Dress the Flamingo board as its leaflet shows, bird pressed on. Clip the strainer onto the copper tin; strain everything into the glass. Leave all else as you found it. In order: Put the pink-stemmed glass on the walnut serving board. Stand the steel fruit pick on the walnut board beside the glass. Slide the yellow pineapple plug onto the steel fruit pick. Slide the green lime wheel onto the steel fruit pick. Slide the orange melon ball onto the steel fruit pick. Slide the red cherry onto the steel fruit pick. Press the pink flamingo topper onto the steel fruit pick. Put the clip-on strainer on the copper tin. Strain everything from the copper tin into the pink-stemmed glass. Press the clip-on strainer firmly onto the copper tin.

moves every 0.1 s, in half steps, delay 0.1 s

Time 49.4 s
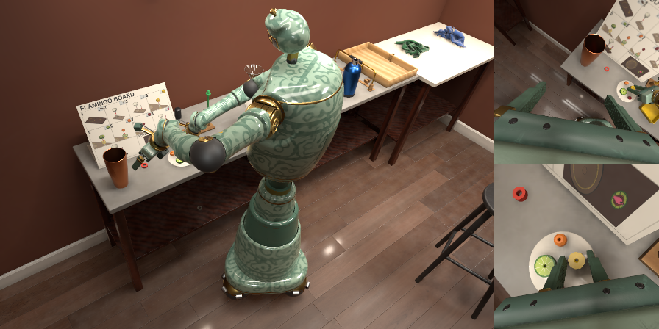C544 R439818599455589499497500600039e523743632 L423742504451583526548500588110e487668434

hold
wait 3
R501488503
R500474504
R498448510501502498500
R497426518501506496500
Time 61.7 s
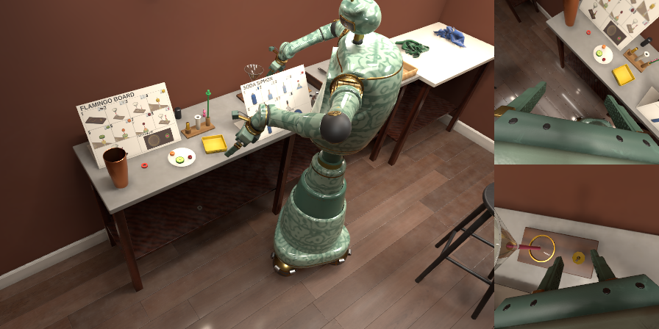C544 R550790747462590522550500586052e635707734 L502742527447583517532500595110e577668470

R506442421498488499500
R497446411499486502500
R486442411499486502500
R471438418499486502500
R459436427499488502500
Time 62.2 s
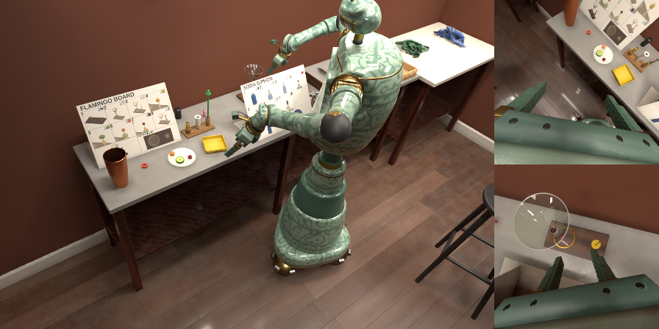C544 R550773729459589519542500591052e638700735 L502742527447583517532500595110e577668470

R455440438499490502500
R459448450500490500500
R468462465
R481476478500496500500
R491490490
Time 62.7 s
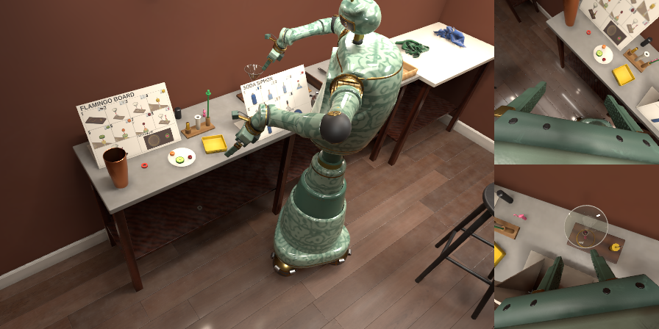C544 R540759714457589515534500594052e630704735 L502742527447583517532500595110e577668470

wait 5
R502500501
hold
hold
hold
B501501500
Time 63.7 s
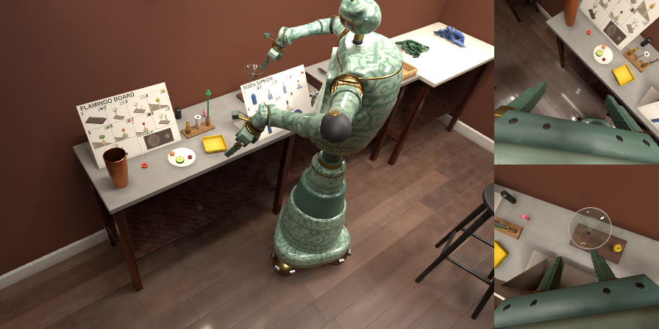C544 R539758713457589515534501594052e629705735 L502742527447583517532500595110e577668470

B504505498
B508512495
B513519493
B518525491
B522530488
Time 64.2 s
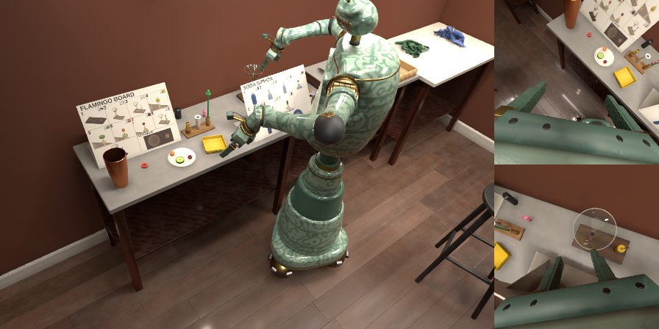C544 R536758710457589515535501594052e626705731 L496742525447583518533500594110e571668467

B525534486
B528538485
B531542484
R499500497 B533545483
B534546482
